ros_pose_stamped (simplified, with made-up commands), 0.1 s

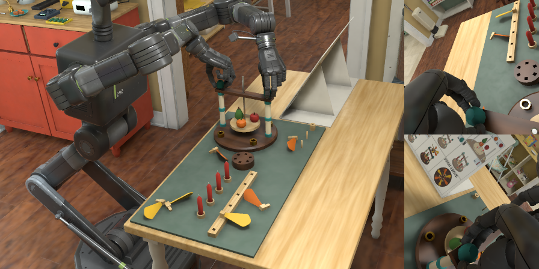R 368 168 197, 0 0 -100, 89 45 0, 20, tips 14 26 124, 24 61 125, 6 62 125, -10 40 63, -21 39 57. L 543 156 198, 0 0 -100, -60 80 0, 20, tips 15 -29 124, 23 -65 125, 6 -64 125, -10 -40 62, -21 -40 56. Base. Camera 1084 -1247 955, -42 74 -52, 89 45 -8
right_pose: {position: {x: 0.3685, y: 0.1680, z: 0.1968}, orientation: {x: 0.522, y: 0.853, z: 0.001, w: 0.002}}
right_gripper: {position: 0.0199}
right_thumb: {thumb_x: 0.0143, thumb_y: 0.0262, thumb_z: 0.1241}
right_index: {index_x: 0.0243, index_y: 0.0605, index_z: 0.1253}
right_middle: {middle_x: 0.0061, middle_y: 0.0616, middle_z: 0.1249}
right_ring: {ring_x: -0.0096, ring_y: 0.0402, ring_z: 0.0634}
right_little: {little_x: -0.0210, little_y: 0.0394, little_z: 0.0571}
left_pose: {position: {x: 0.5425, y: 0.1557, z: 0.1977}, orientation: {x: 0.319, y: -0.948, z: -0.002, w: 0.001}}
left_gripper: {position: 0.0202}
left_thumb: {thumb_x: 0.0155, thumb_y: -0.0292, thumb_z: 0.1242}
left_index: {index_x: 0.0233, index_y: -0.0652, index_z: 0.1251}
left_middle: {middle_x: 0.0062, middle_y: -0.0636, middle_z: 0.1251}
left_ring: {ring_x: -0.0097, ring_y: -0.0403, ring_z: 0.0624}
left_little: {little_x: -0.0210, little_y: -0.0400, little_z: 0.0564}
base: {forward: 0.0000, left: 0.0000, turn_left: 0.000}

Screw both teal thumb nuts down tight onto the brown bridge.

right_pose: {position: {x: 0.3691, y: 0.1683, z: 0.1965}, orientation: {x: 0.688, y: 0.726, z: -0.001, w: 0.002}}
right_gripper: {position: 0.0053}
right_thumb: {thumb_x: 0.0165, thumb_y: 0.0384, thumb_z: 0.1213}
right_index: {index_x: 0.0230, index_y: 0.0541, index_z: 0.1233}
right_middle: {middle_x: 0.0061, middle_y: 0.0556, middle_z: 0.1229}
right_ring: {ring_x: -0.0096, ring_y: 0.0402, ring_z: 0.0604}
right_little: {little_x: -0.0201, little_y: 0.0394, little_z: 0.0553}
left_pose: {position: {x: 0.5431, y: 0.1561, z: 0.1972}, orientation: {x: 0.115, y: -0.993, z: -0.001, w: 0.001}}
left_gripper: {position: 0.0055}
left_thumb: {thumb_x: 0.0155, thumb_y: -0.0382, thumb_z: 0.1222}
left_index: {index_x: 0.0233, index_y: -0.0602, index_z: 0.1241}
left_middle: {middle_x: 0.0062, middle_y: -0.0576, middle_z: 0.1241}
left_ring: {ring_x: -0.0097, ring_y: -0.0403, ring_z: 0.0594}
left_little: {little_x: -0.0210, little_y: -0.0400, little_z: 0.0544}
base: {forward: 0.0000, left: -0.0001, turn_left: 0.000}
